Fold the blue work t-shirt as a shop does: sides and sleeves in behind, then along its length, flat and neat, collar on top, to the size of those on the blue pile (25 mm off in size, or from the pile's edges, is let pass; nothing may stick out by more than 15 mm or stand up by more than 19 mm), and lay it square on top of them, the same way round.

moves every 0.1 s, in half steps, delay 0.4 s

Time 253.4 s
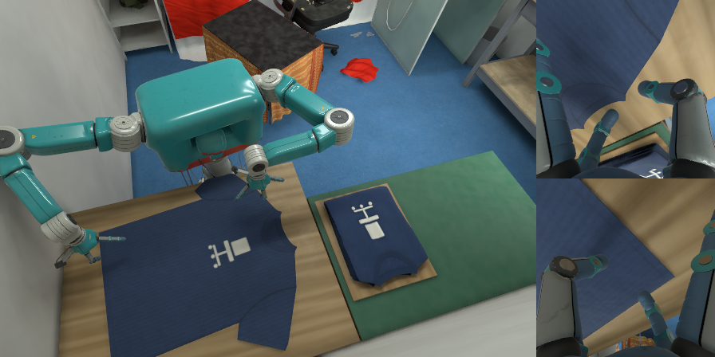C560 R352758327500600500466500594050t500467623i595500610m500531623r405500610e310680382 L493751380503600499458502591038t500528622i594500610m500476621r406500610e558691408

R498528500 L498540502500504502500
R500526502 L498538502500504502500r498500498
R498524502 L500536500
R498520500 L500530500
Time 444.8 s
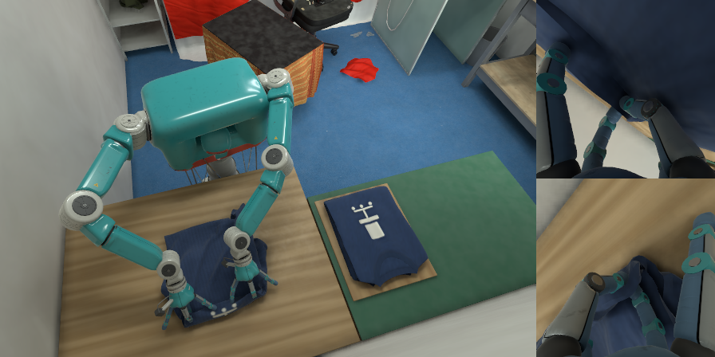C560 R437773275524574437474567570000t500495622i585500618m500508623r417500619e371690335 L488773295524574437474567570000t500500622i575500622m500487623r417500619e508713390

Rt500464501m500539502r491500492 Lt500536501i511500492m500465502r492500494
Rt500482499m500523500 Lt500524499i507500494m500481500
Rt500494500i503500497m500516500r497500497 Lt500515499m500493500r495500496
Ri503500497m500514500r497500497 Lt500513499
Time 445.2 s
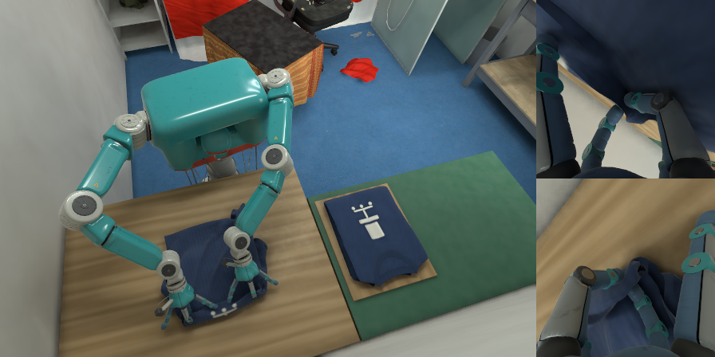C560 R437773275524574437474567569022t500481622i588500615m500516621r412500615e371690335 L488773295524574437474567570019t500515622i587500616m500482622r415500617e508713390

Ri505500495m500515500 Lt500512500
Ri507500494m500515501 Li502500498
Rm500515501 L498504502t500510501i502500498r497500497
Ri503500497m500515501 Lt500510501i502500498
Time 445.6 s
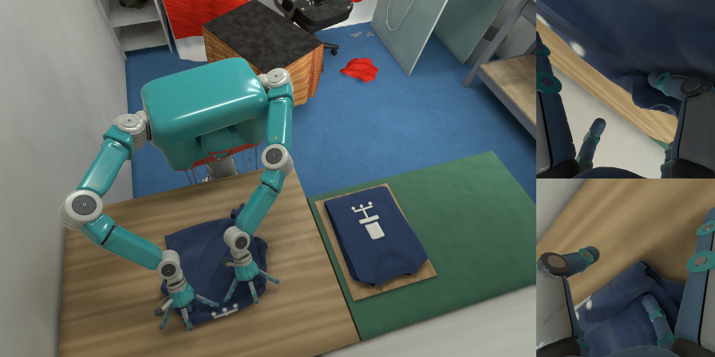C560 R437772275524574437474567569068t500456623i591500613m500538622r407500612e371690335 L489772294524574437474567569070t500540622i594500611m500456623r410500614e508713390

Ri501500499m500516501 Li502500498r496500497
Lt500510502i504500496
Rm500516501
Rm500516501 Lr497500497
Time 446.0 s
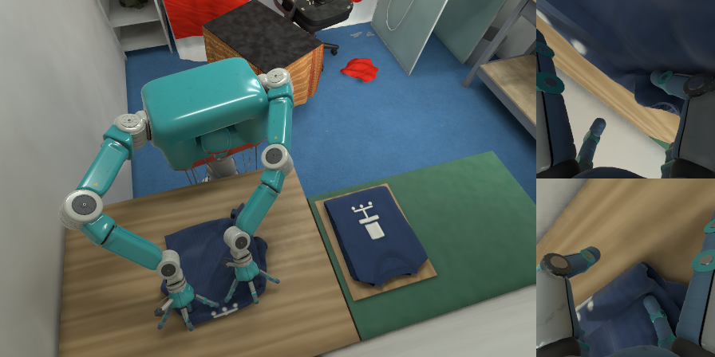C560 R437772275524574437474567569070t500457623i596500609m500540622r407500612e371690335 L489772294524574437474567569072t500543621i592500612m500456623r410500614e508713390

R499506504m500517501 L498504502t500511501r497500497
R497504507502500502500e508496499 L501500504502500502500r497500497
R495500509504500501500m500517500 L501496508504500501500
R496496513507500503500 L502488512505502503500e522496497
R494488515507502503500m500516499 L502478514507502505500
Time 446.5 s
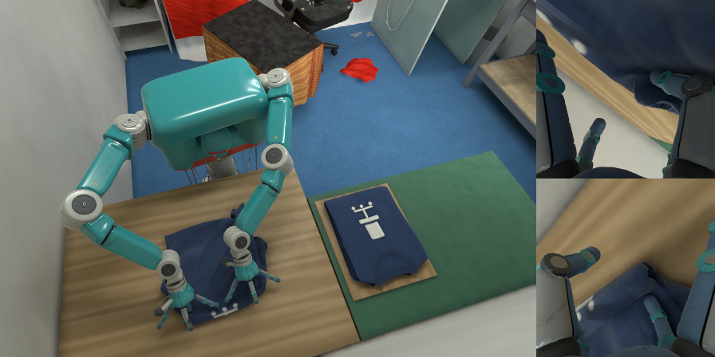C560 R437771275524574437474568569071t500457623i596500608m500541623r407500612e371690335 L489772294524574437474567569072t500542623i592500612m500456623r407500611e508713390

R494480517507502505500 L505470518509500505500t500504500
R493474521509500505500m500509499 L507462521511500504500t500499500
R492468526511500506500m500503500 L508456523513502508500t500493500
R490462526513502508500m500492500 L510454527515502508500t500492500
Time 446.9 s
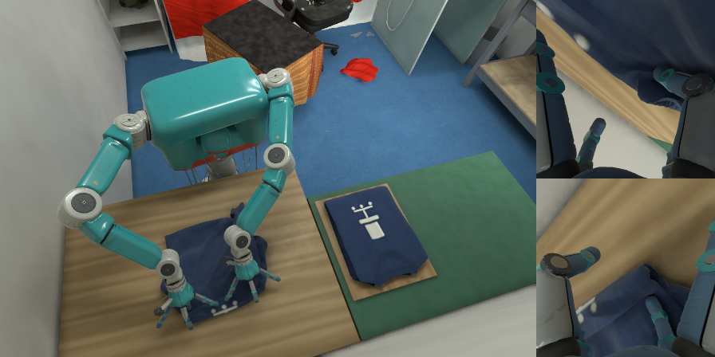C560 R437770276523576439473565571075t500457623i596500608m500545624r407500612e372687335 L489770296522576439473565571078t500548624i592500612m500456623r407500611e511711389

R490458528513502508500m500488500 L511456531517502508500t500493500
R491458532513502506500m500488500 L511458535517508504500
R491460536513504504500 L514458536512516500500
R489460536512506502500e490464516 L516460536512518498500
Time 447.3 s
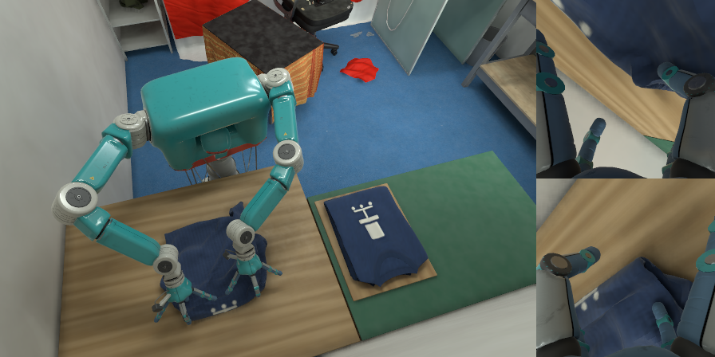C560 R436766280519580444471559575086t500457623i596500608m500557623r407500612e371681337 L490763300518582445471557577080t500550624i592500612m500456623r407500611e518706389

R489460536512510500500e488468516 L516464536512518496500
R487462536510510500500 L516464536512520496500
R487464536510510500500 L518462536512520496500
R487462536510510500500 L518464538512520496500
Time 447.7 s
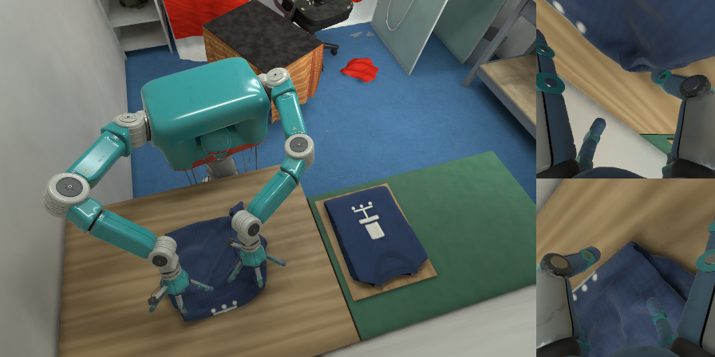C560 R433757287514586452470550581074t500457624i596500608m500545623r407500612e369674339 L492754307512588454475548584073t500543624i592500612m500456623r407500611e528699390

R488462538510510499500 L518466538512520496500
R488464538510510499500 L518466538512518496500
R488464538510512500500 L518466538512518496500
R488464538510512500500 L520468537512520496500
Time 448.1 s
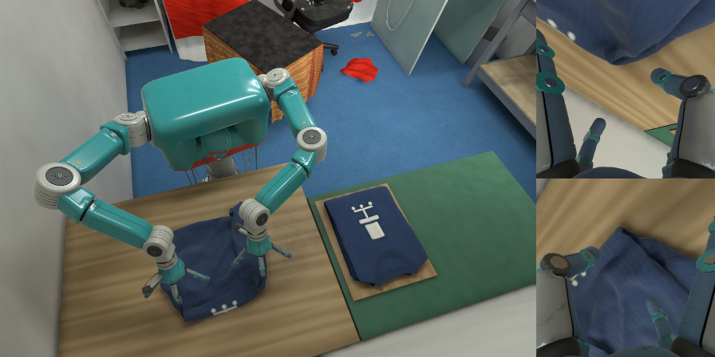C560 R431750295511590458476543587073t500457624i596500608m500544623r407500612e365668343 L496747315508591460489540591073t500543624i592500612m500456623r407500611e536694393

R488464540510510499500 L522470539512520496500
R486466541512510498500 L522472539512518498500
R486468541512510500500 L522474539512518498500
R486468541510510500500e485480518 L522476539512520496500
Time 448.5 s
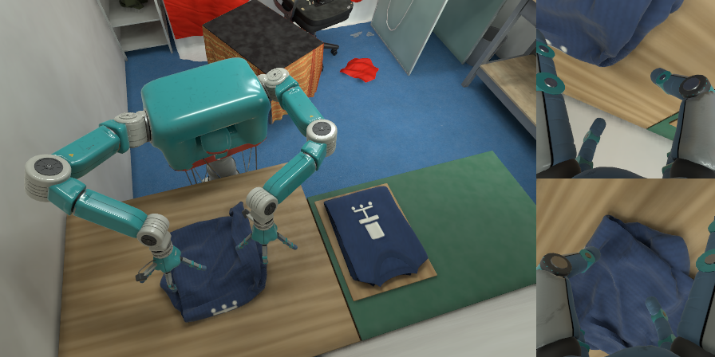C560 R428741304508594465484535592073t500457624i596500608m500544623r407500612e360663347 L501739324505595468506532595073t500543624i592500612m500456623r407500611e545688397

R486468543510510499500 L522476541512520496500
R484468543510510499500 L525478543512518496500
R484470543510510500500 L524482541512518496500
R486472541510510500500 L524486537512518496500
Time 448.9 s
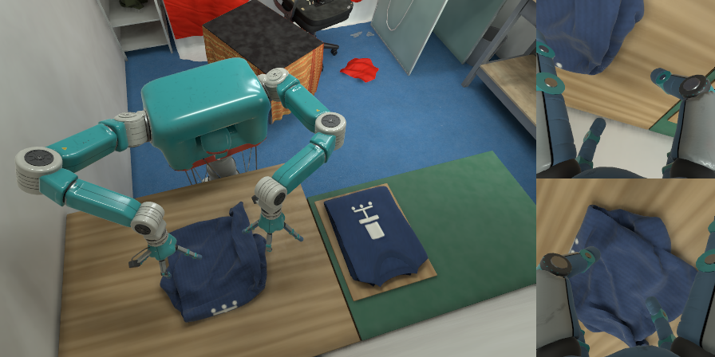C560 R425735312506596472491528595073t500457624i596500608m500544623r407500612e356661350 L505734331502597475519524595073t500543624i592500612m500456623r407500611e550686400

R487474536508508499500 L523488535510516497500
R489480532508506499500 L521490531508514497500
R490482528506506499500 L516492528508512499500
R491486524506506499500 L513494522506508499500
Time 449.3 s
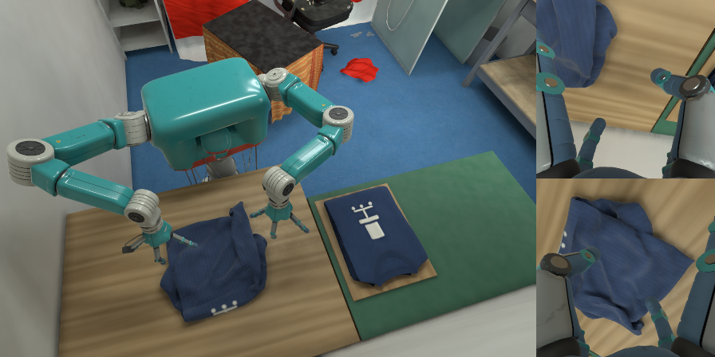C560 R421728322504598480499520598073t500457624i596500608m500544623r407500612e351657355 L511729341502599484535514592073t500543624i592500612m500456623r407500611e557683406

R493488519504504501500 L511496519504506499500
R494490513502502502500 L508498513504506499500
R497492509502502500500 L503498508
L501496504
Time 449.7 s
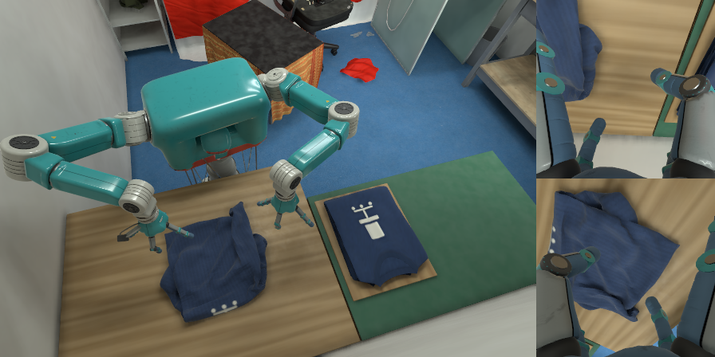C560 R419724329504599485504515599073t500457624i596500608m500544623r407500612e347657357 L515728348502599490545508589073t500543624i592500612m500456623r407500611e560682409

hold
hold
R503498504500502500500 L500498502
R507498505
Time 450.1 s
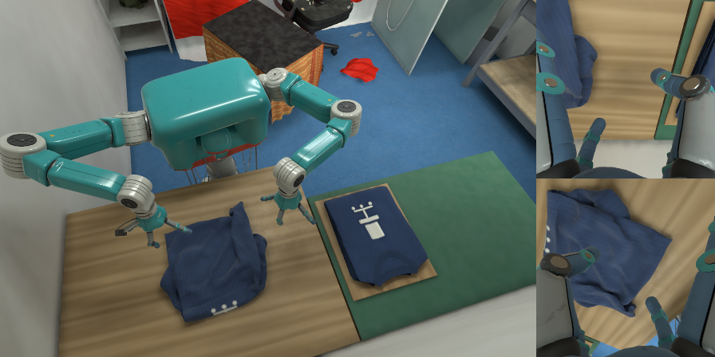C560 R418723331504599487506513599073t500457624i596500608m500544623r407500612e347657358 L517728350502600492548506588073t500543624i592500612m500456623r407500611e562682410

R514498510500506500500
R518498511500510500500
R526498514502512500500
R533498517502514500500
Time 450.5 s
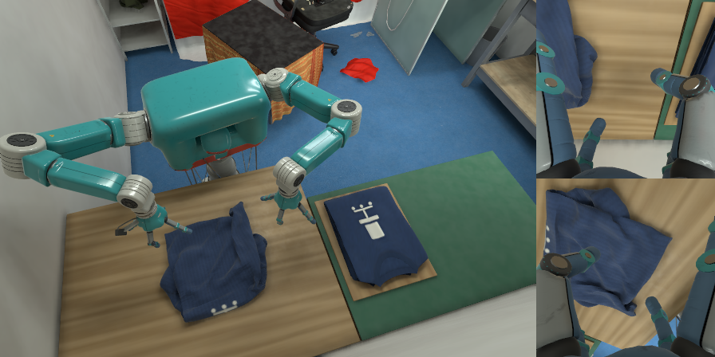C560 R418723332504599487507513599073t500457624i596500608m500544623r407500612e347656358 L517728350502600492548506588073t500543624i592500612m500456623r407500611e562682410

R539502520502518500500e541480492
R544504524502520498500e547478493
R549504527502524498500
R553506528502526498500
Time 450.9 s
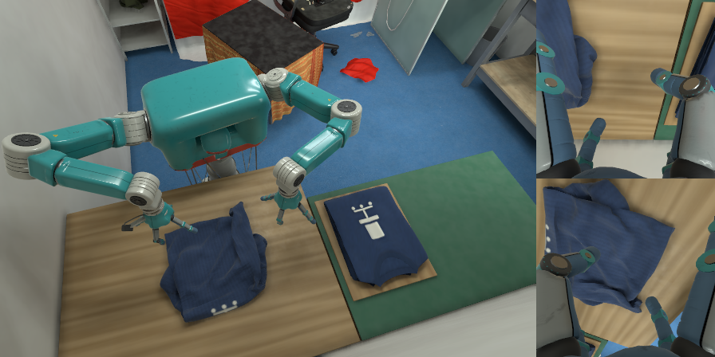C560 R424723335502599488516512598073t500457624i596500608m500544623r407500612e353654356 L517728350502600492548506588073t500543624i592500612m500456623r407500611e562682410

R553512528504526499500
R551514529504526499500
R549516529502528498500
R549518527502528498500
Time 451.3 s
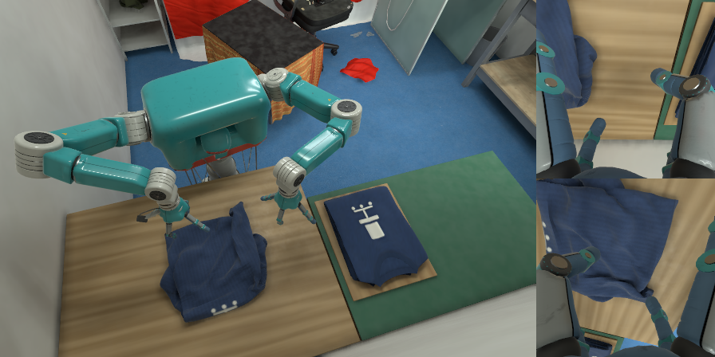C560 R433725340502599489531510595073t500457624i596500608m500544623r407500612e362651354 L517728350502600492548506588073t500543624i592500612m500456623r407500611e562682410

R545520528504528499500
R542522526504528497500
R540524524502528498500e555496504
R540526524504526499500
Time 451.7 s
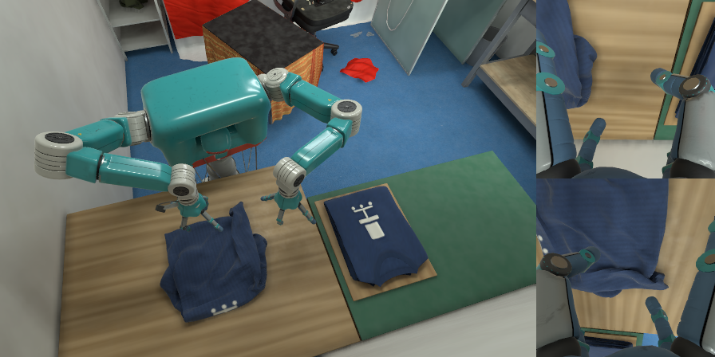C560 R446729347500600492552507585073t500457624i596500608m500544623r407500612e379648352 L517728350502600492548506588073t500543624i592500612m500456623r407500611e562682410

R538526525504526497500
R536528525502528498500
R532530524502528498500
R532532522504526497500
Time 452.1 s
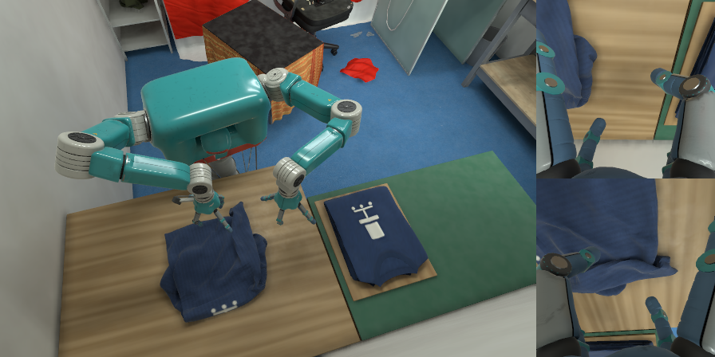C560 R454734351499600494567505574073t500457624i596500608m500544623r407500612e388648352 L517728350502600492548506588073t500543624i592500612m500456623r407500611e562682410

R529532520504526499500
R527534518504528499500
R525536520502526498500
R523538519502522498500e546506513
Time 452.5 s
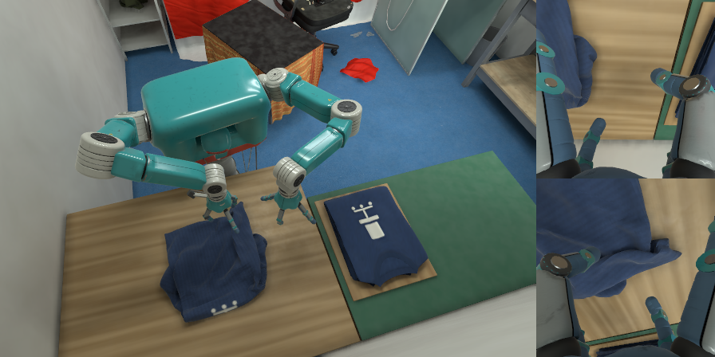C560 R462741357500600497581502558073t500457624i596500608m500544623r407500612e399649353 L517728350502600492548506588073t500543624i592500612m500456623r407500611e562682410

R519544517504516499500e551508519
R519550517504512501500e553518514
R517556516504510501500e552524512
R512556514502506500500e551524515
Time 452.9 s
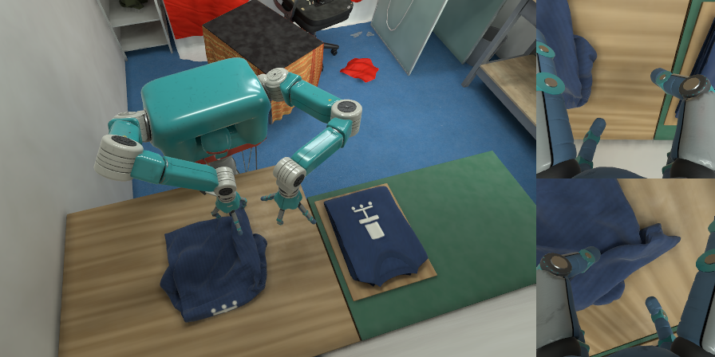C560 R468750361500600500591500541073t500457624i596500608m500544623r407500612e409653353 L517728350502600492548506588073t500543624i592500612m500456623r407500611e562682410

R508552511502506500500e543522514
R505546509e536522511
R505536507502504500500e529522508
R503526508e521518505
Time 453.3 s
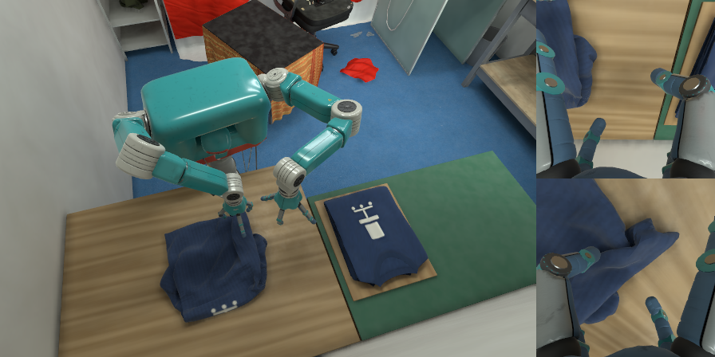C560 R472762364499600503595500532073t500457624i596500608m500544623r407500612e420656357 L517728350502600492548506588073t500543624i592500612m500456623r407500611e562682410

R501516504500502500500e515512504
R501508504500502500500e510510502
R500502502e504504501
hold
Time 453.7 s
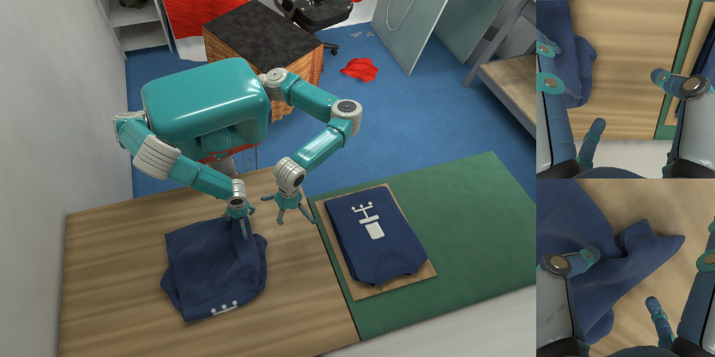C560 R474772366499600505596500529073t500457624i596500608m500544623r407500612e429661359 L517728350502600492548506588073t500543624i592500612m500456623r407500611e562682410

hold
hold
hold
R498502502
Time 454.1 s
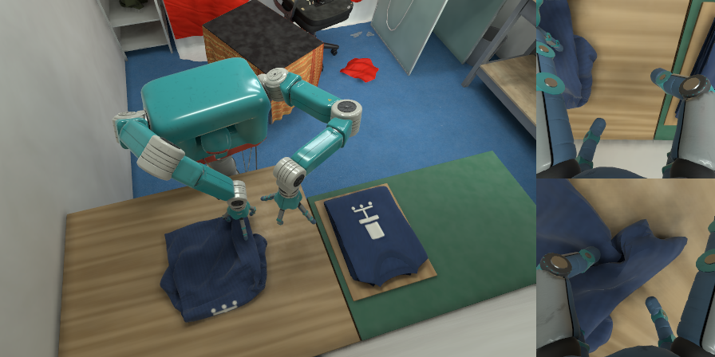C560 R474774367499600505596500528073t500457624i596500608m500544623r407500612e431662360 L517728350502600492548506588073t500543624i592500612m500456623r407500611e562682410

R498510502
R498514502
R500516502
R500512502
R498506502
hold
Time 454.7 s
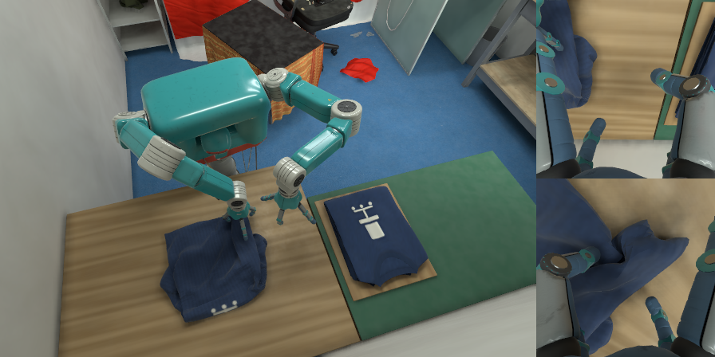C560 R474775367499600505596500528073t500457624i596500608m500544623r407500612e431663360 L517728350502600492548506588073t500543624i592500612m500456623r407500611e562682410

hold
R500498502
R500500502t500500499
hold
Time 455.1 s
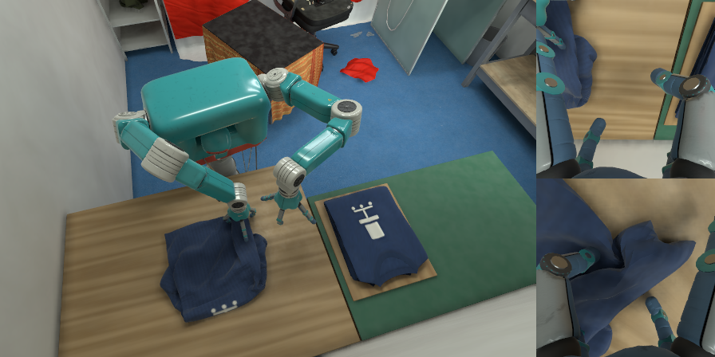C560 R474778367499600505596500528073t500457623i596500608m500544623r407500612e433665360 L517728350502600492548506588073t500543624i592500612m500456623r407500611e562682410

hold
R500500502t500501500
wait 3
Rt500502501m500498500
Rt500505501m500495500
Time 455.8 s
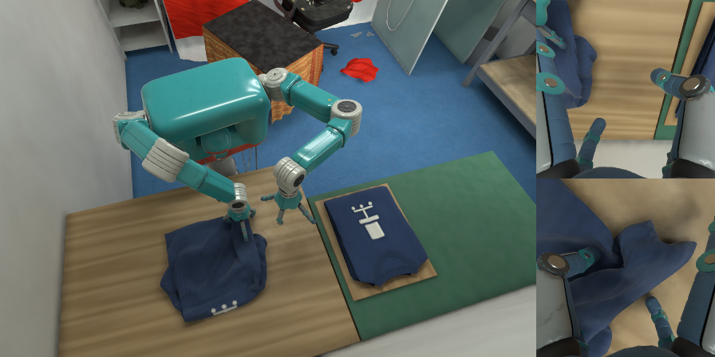C560 R474779367499600505596500528073t500457623i596500608m500544623r407500612e433666360 L517728350502600492548506588073t500543624i592500612m500456623r407500611e562682410

Rt500505500
Rt500505500m500495500
Rt500505500m500495500
Rt500505500m500495500
Rt500505500m500495500
Rt500505500m500495500
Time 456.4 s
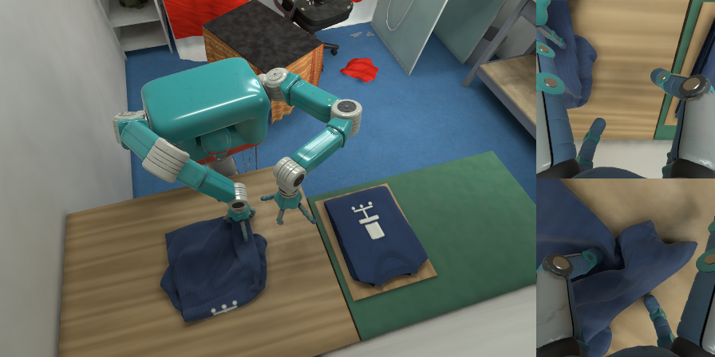C560 R474779367498600505596500528066t500460623i596500608m500540623r407500612e433665360 L517728350502600492548506588073t500543624i592500612m500456623r407500611e562682410

Rt500505500m500495500
Rt500505500m500495500
Rt500505500m500495500
Rt500506500m500495500
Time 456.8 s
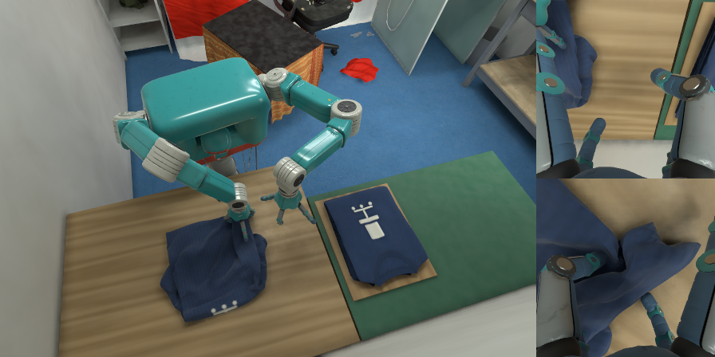C560 R474779367498600505596500528057t500464623i596500608m500534623r407500612e433665360 L517728350502600492548506588073t500543624i592500612m500456623r407500611e562682410

R500502500m500495500
Rt500506500m500495500
R498500502t500506500m500494500
Rm500494500
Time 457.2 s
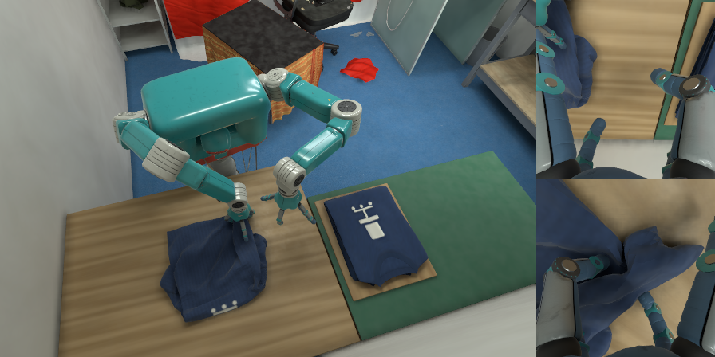C560 R474779367498600505596500528046t500469623i596500608m500529623r407500611e433665360 L517728350502600492548506588073t500543624i592500612m500456623r407500611e562682410

Rt500506500m500494500
Rt500505500m500494500
Rt500505500m500494500
Rt500505500m500494500
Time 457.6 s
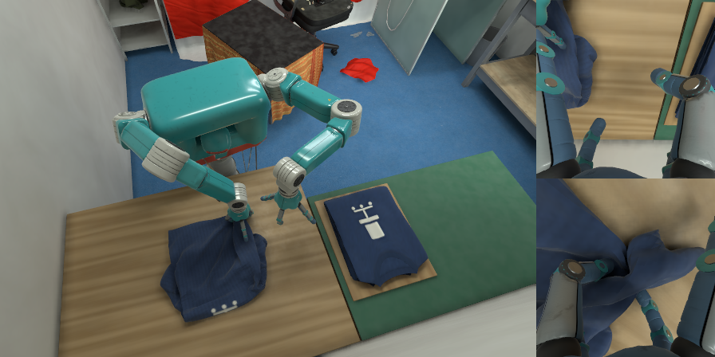C560 R474779367498600505596500528034t500475623i596500608m500523623r407500611e433665360 L517728350502600492548506588073t500543624i592500612m500456623r407500611e562682410

Rt500505500m500494500
Rt500505500m500493499
Rt500506500m500493499
Rt500506500m500493499
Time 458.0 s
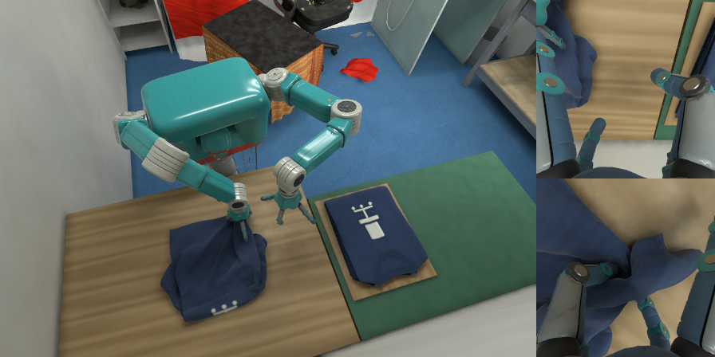C560 R474779367498600505596500528023t500480623i596500608m500517624r407500611e433665360 L517728350502600492548506588073t500543624i592500612m500456623r407500611e562682410

Rt500506500m500494500
Rt500506500m500494500
R500500502t500500499m500492501
Rm500491500
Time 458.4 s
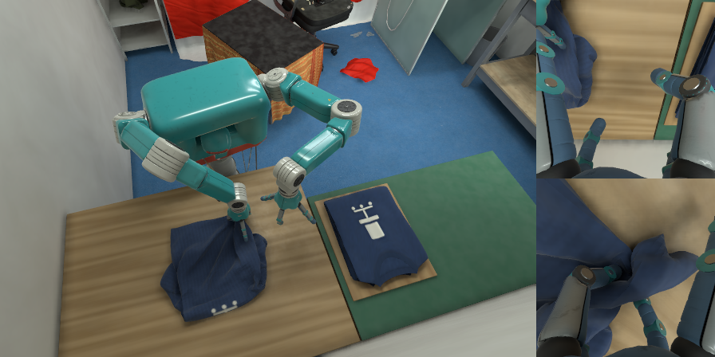C560 R474779367499600505596500528011t500486624i596500608m500510624r407500611e433665360 L517728350502600492548506588073t500543624i592500612m500456623r407500611e562682410

Rt500506497m500488497
Rt500520489i497500502m500475479r498500499
Rt500532479i495500504m500463460r501500501
Rt500535472i495500504m500459447r504500503
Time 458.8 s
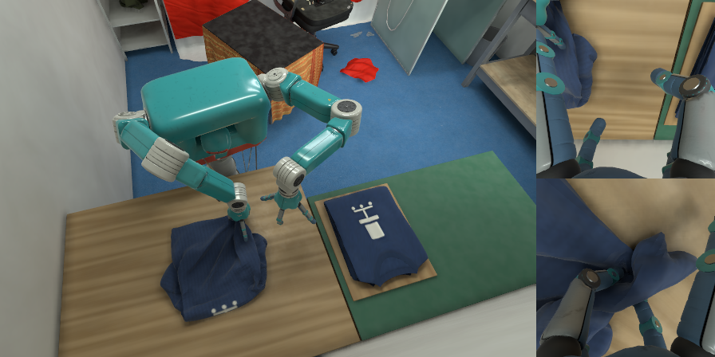C560 R474778367499600505596500528006t500486624i596500608m500506627r407500611e433665360 L517728350502600492548506588073t500543624i592500612m500456623r407500611e562682410

Rt500532473i495500504m500458449r506500504
Ri495500504r505500504
Ri495500504r506500504
Ri494500504r506500504
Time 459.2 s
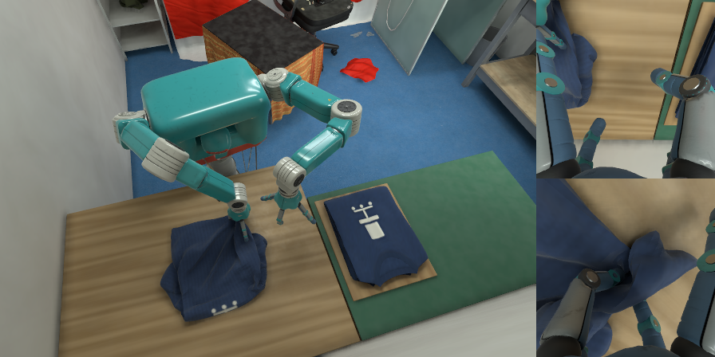C560 R474779367499600505596500528002t500491623i593500611m500506626r407500611e433665360 L517728350502600492548506588073t500543624i592500612m500456623r407500611e562682410

Ri494500504
R498502500i494500503r505500503
Ri494500503r505500503
Ri495500503m500457450
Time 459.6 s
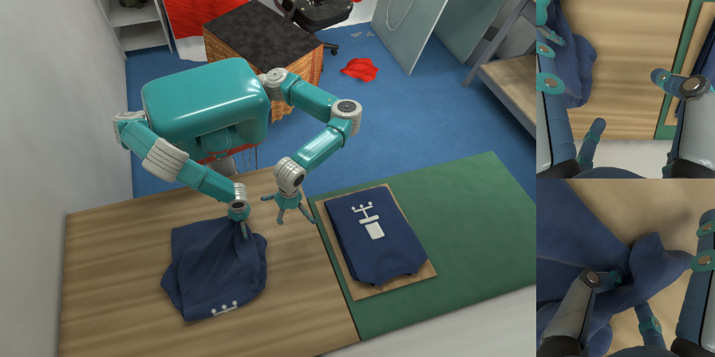C560 R474779367499600505596500528002t500491622i588500615m500507625r413500616e433665360 L517728350502600492548506588073t500543624i592500612m500456623r407500611e562682410

Ri495500503
hold
Ri498500501
hold
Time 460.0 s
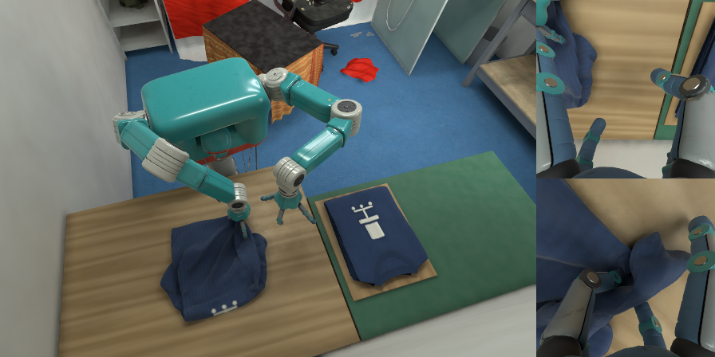C560 R474779367499600505596500528002t500492622i580500620m500507625r417500619e433665360 L517728350502600492548506588073t500543624i592500612m500456623r407500611e562682410

hold
hold
hold
hold
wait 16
